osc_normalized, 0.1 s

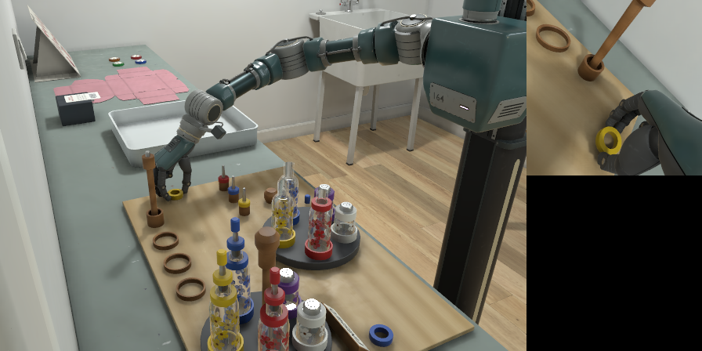R 673 -283 27, 0 0 -100, 99 17 0, 34, tips 15 20 125, 24 69 126, 6 69 126, -10 40 66, -21 39 60. Base. Camera 930 747 621, -39 -79 -47, -90 44 0

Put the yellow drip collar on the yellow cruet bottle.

[-0.001, 0.001, 0.006, 0.000, 0.000, 0.000, 0.61, 0.003, 0.039, -0.011, -0.005, -0.010, -0.008, 0.000, -0.010, -0.007, 0.000, 0.000, -0.006, -0.001, 0.000, -0.006, 0.000, 0.000, 0.000]
